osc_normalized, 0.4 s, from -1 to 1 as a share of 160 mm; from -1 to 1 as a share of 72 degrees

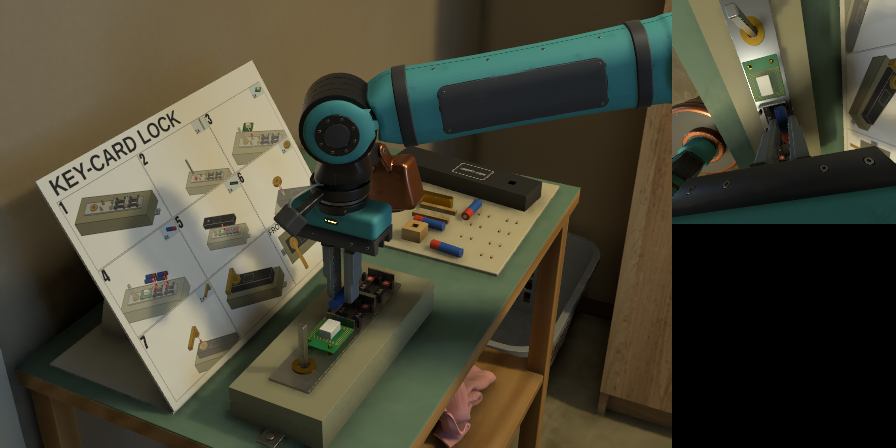R 691 240 83, -1 0 -100, 100 -9 -1, 13. Camera 321 1074 701, 36 -79 -50, -92 -40 -2

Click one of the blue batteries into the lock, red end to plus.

[-0.001, -0.005, -0.069, 0.000, 0.000, 0.000, 1.00]
